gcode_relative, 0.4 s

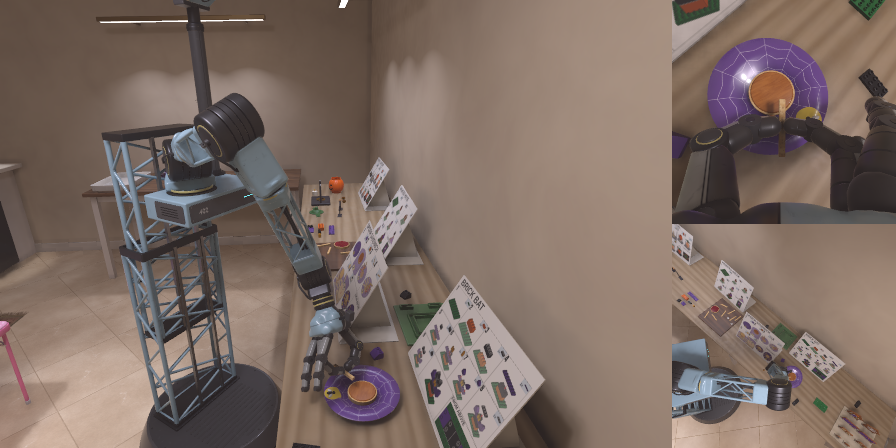R 708 -102 56, 51 -28 -81, -32 -94 12, 2, tips 0 -16 158, 30 110 168, 0 9 160, -30 110 168. Base. Camera 1153 -839 792, -50 80 -34, 85 53 -2

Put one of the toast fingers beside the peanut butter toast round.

G91 G1 X-1.0 Y0.2 Z-18.0 A0.0 B0.0 C0.0 S0.0
